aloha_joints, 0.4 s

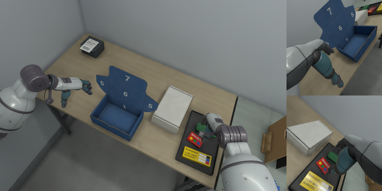R joints 73 60 -73 87 67 -46 17, 773 -404 136, -2 1 -100, 97 23 -2, 69, tips 21 13 153, 29 103 155, 6 102 154. L joints 27 27 -7 118 36 -88 -3, 617 234 158, 0 1 -100, -90 43 0, 119, tips 21 14 152, 29 -127 154, 5 -130 155. Torso joints 544. Base. Camera 284 -232 987, 52 18 -84, 45 -89 8
[0.464, 0.471, -0.119, 2.067, 0.633, -1.542, -0.046, 1.00, 0.021, 0.014, 0.152, 0.029, -0.127, 0.154, 0.005, -0.130, 0.155, 1.282, 1.055, -1.268, 1.524, 1.169, -0.802, 0.302, 0.58, 0.021, 0.013, 0.153, 0.029, 0.103, 0.155, 0.006, 0.102, 0.154, 0.544, 0.000, 0.000, 0.000]

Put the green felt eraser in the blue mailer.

[0.462, 0.471, -0.118, 2.069, 0.634, -1.542, -0.045, 1.00, 0.021, 0.014, 0.152, 0.030, -0.130, 0.154, 0.005, -0.130, 0.155, 1.298, 0.996, -1.255, 1.358, 1.122, -0.806, 0.369, 0.55, 0.021, 0.015, 0.153, 0.029, 0.099, 0.154, 0.006, 0.100, 0.154, 0.544, 0.000, 0.000, 0.000]
